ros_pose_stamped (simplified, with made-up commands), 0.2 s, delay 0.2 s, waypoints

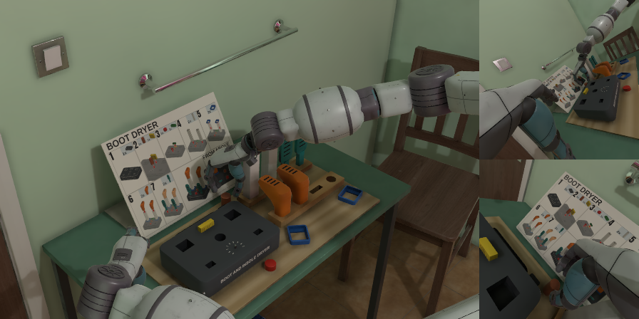R 900 -253 85, 1 -1 -100, 100 0 1, 45, tips 21 26 154, 30 91 154, 6 91 154. L 867 247 213, 18 -38 -91, -38 82 -42, 119, tips 22 14 152, 30 -130 154, 6 -130 154. Base. Camera 271 1013 1183, 34 -74 -58, -91 -42 0
right_pose: {position: {x: 0.8997, y: -0.2534, z: 0.0852}, orientation: {x: 0.707, y: 0.707, z: 0.001, w: 0.005}}
right_gripper: {position: 0.0449}
right_thumb: {thumb_x: 0.0214, thumb_y: 0.0255, thumb_z: 0.1537}
right_index: {index_x: 0.0304, index_y: 0.0906, index_z: 0.1542}
right_middle: {middle_x: 0.0058, middle_y: 0.0910, middle_z: 0.1540}
left_pose: {position: {x: 0.8667, y: 0.2468, z: 0.2130}, orientation: {x: -0.210, y: 0.954, z: -0.210, w: 0.048}}
left_gripper: {position: 0.1190}
left_thumb: {thumb_x: 0.0216, thumb_y: 0.0136, thumb_z: 0.1519}
left_index: {index_x: 0.0299, index_y: -0.1296, index_z: 0.1536}
left_middle: {middle_x: 0.0058, middle_y: -0.1302, middle_z: 0.1545}
base: {forward: 0.0000, left: 0.0000, turn_left: 0.000}

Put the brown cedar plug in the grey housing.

right_pose: {position: {x: 0.8996, y: -0.2520, z: 0.0657}, orientation: {x: 0.707, y: 0.707, z: 0.001, w: 0.005}}
right_gripper: {position: 0.0447}
right_thumb: {thumb_x: 0.0213, thumb_y: 0.0256, thumb_z: 0.1537}
right_index: {index_x: 0.0304, index_y: 0.0908, index_z: 0.1542}
right_middle: {middle_x: 0.0059, middle_y: 0.0902, middle_z: 0.1541}
left_pose: {position: {x: 0.8662, y: 0.2469, z: 0.2128}, orientation: {x: -0.210, y: 0.954, z: -0.210, w: 0.048}}
base: {forward: 0.0002, left: -0.0002, turn_left: 0.000}
